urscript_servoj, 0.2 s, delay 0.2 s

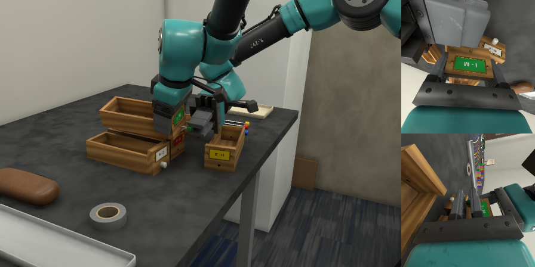R joints -10 69 61 56 77 -32, 682 84 878, -31 91 -27, -9 25 96, 12. L joints -12 48 95 -34 25 60, 738 117 895, 31 -16 -94, -33 91 -26, 70. Camera 164 651 1163, 62 -69 -36, -74 -68 3
servoj([-0.1741, 1.1980, 1.0638, 0.9778, 1.3424, -0.5568]) # right
rq_move(221) # right
servoj([-0.2091, 0.8333, 1.6619, -0.5943, 0.4294, 1.0516]) # left
rq_move(66) # left

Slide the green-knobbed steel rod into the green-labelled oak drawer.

servoj([-0.1752, 1.2116, 1.0309, 0.9764, 1.3514, -0.5416]) # right
rq_move(254) # right
servoj([-0.2096, 0.8314, 1.6641, -0.5994, 0.4273, 1.0562]) # left
rq_move(93) # left
